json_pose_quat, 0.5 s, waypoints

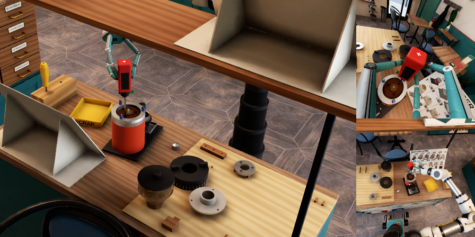R 580 -263 1159, 59 61 -52, 70 -71 -4, 30, tips 0 -40 198, 10 8 195, -7 8 195. Base. Camera 1653 625 1991, -70 -42 -58, -55 83 6
{"arm": {"position": [0.580, -0.263, 1.159], "rotation": [0.203, -0.811, -0.319, -0.446], "gripper": 0.030, "thumb": [0.000, -0.040, 0.198], "index": [0.010, 0.008, 0.195], "middle": [-0.007, 0.008, 0.195]}, "base": [0.000, 0.000, 0.000]}

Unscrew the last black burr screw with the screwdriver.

{"arm": {"position": [0.580, -0.264, 1.189], "rotation": [0.200, -0.813, -0.321, -0.442], "gripper": 0.026, "thumb": [-0.001, 0.014, 0.179], "index": [-0.004, -0.023, 0.182], "middle": [0.001, -0.022, 0.184]}}
